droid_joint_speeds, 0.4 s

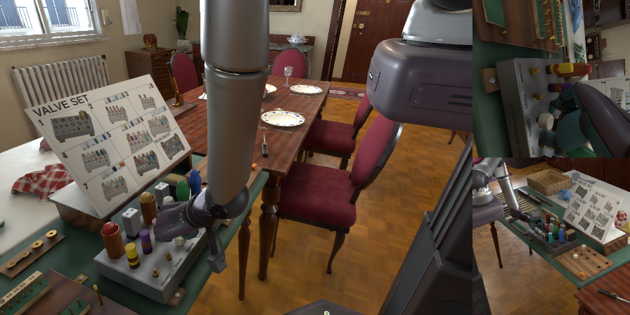R joints -49 90 -12 92 45 -38 -36, 478 176 88, 24 -49 -84, 86 51 -6, 18, tips 15 23 124, 15 70 125, 6 43 73, -10 40 66, -22 40 58. Torso joints 966. Base. Camera 183 541 558, 34 -81 -49, -92 -40 2

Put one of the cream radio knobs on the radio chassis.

[1.04, -0.11, 0.46, 0.10, -1.60, -0.02, 0.81, 0.81, 0.000, 0.000, 0.000, 0.000, 0.000, 0.000, 0.000, 0.000, 0.000, 0.000, 0.000, 0.000, 0.001, -0.003, 0.004, 0.000, 0.000, 0.000, 0.000]
